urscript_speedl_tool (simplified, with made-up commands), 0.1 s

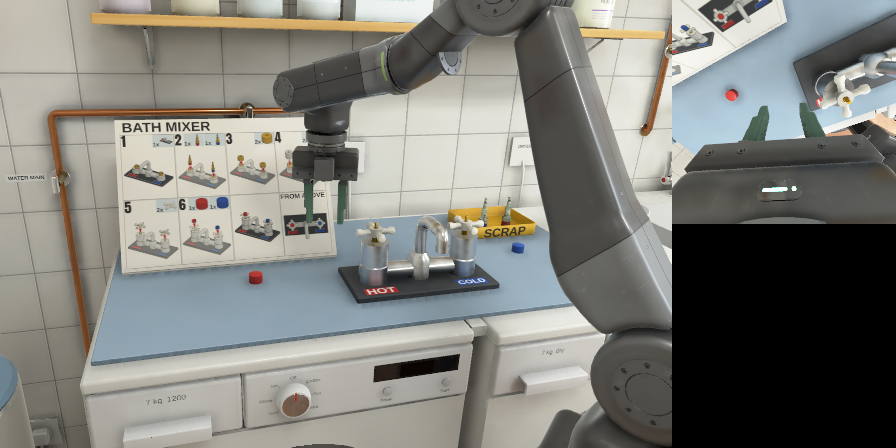R -10 327 896, 1 100 0, 100 -1 -7, 44. Base. Camera 471, 1 36 93, 100 -3 0

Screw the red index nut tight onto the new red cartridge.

speedl(in_tool([0.015, -0.209, 0.106, 0.01, -0.03, -1.12]), a=5)
rq_move(153)
set_base([0.000, 0.000, 0.00])
